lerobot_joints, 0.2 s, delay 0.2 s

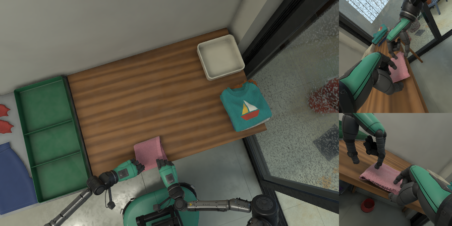R joints 40 61 -85 130 -32 -64 108, 418 -124 23, 48 18 -86, 88 -5 48, 16, tips 15 25 124, 15 69 125, 6 44 74, -10 41 66, -21 39 60. L joints 75 43 -93 103 103 -31 -49, 437 -21 50, 10 -25 -96, -1 97 -25, 26, tips 15 -18 124, 15 -76 126, 6 -43 74, -9 -40 66, -21 -39 60. Torso joints 248. Base. Camera 465 -191 1164, 16 -5 -99, -32 -95 0
{"right_j1.pos": 39.8, "right_j2.pos": 61.5, "right_j3.pos": -85.3, "right_j4.pos": 130.1, "right_j5.pos": -32.4, "right_j6.pos": -63.7, "right_j7.pos": 108.2, "right_grip.pos": 17, "right_thumb_x.pos": 15.2, "right_thumb_y.pos": 24.8, "right_thumb_z.pos": 124.1, "right_index_x.pos": 15.4, "right_index_y.pos": 69.0, "right_index_z.pos": 125.5, "right_middle_x.pos": 6.4, "right_middle_y.pos": 43.6, "right_middle_z.pos": 74.1, "right_ring_x.pos": -9.6, "right_ring_y.pos": 40.5, "right_ring_z.pos": 66.2, "right_little_x.pos": -21.2, "right_little_y.pos": 39.1, "right_little_z.pos": 60.0, "left_j1.pos": 75.4, "left_j2.pos": 42.9, "left_j3.pos": -93.0, "left_j4.pos": 103.0, "left_j5.pos": 103.0, "left_j6.pos": -31.0, "left_j7.pos": -49.0, "left_grip.pos": 27, "left_thumb_x.pos": 14.9, "left_thumb_y.pos": -18.2, "left_thumb_z.pos": 124.2, "left_index_x.pos": 15.4, "left_index_y.pos": -75.9, "left_index_z.pos": 125.6, "left_middle_x.pos": 6.4, "left_middle_y.pos": -43.3, "left_middle_z.pos": 74.1, "left_ring_x.pos": -9.5, "left_ring_y.pos": -40.3, "left_ring_z.pos": 66.2, "left_little_x.pos": -21.2, "left_little_y.pos": -39.4, "left_little_z.pos": 60.0, "t1.pos": 247.9, "forward.pos": 0.0, "left.pos": 0.0, "turn_left.pos": 0.0}

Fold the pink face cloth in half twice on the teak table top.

{"right_j1.pos": 44.5, "right_j2.pos": 62.2, "right_j3.pos": -82.5, "right_j4.pos": 131.8, "right_j5.pos": -14.5, "right_j6.pos": -62.4, "right_j7.pos": 100.5, "right_grip.pos": 8, "right_thumb_x.pos": 15.3, "right_thumb_y.pos": 30.6, "right_thumb_z.pos": 124.2, "right_index_x.pos": 15.5, "right_index_y.pos": 61.3, "right_index_z.pos": 125.6, "right_middle_x.pos": 6.3, "right_middle_y.pos": 43.3, "right_middle_z.pos": 73.6, "right_ring_x.pos": -9.7, "right_ring_y.pos": 40.6, "right_ring_z.pos": 66.0, "right_little_x.pos": -20.7, "right_little_y.pos": 38.8, "right_little_z.pos": 59.6, "left_j1.pos": 75.4, "left_j2.pos": 42.9, "left_j3.pos": -93.0, "left_j4.pos": 103.0, "left_j5.pos": 103.1, "left_j6.pos": -31.0, "left_j7.pos": -49.0, "left_grip.pos": 28, "left_thumb_x.pos": 15.0, "left_thumb_y.pos": -17.8, "left_thumb_z.pos": 124.5, "left_index_x.pos": 15.4, "left_index_y.pos": -76.1, "left_index_z.pos": 125.7, "left_middle_x.pos": 6.4, "left_middle_y.pos": -43.3, "left_middle_z.pos": 74.5, "left_ring_x.pos": -9.5, "left_ring_y.pos": -40.4, "left_ring_z.pos": 66.2, "left_little_x.pos": -21.0, "left_little_y.pos": -39.5, "left_little_z.pos": 59.7, "t1.pos": 247.9, "forward.pos": 0.1, "left.pos": 0.0, "turn_left.pos": 0.0}
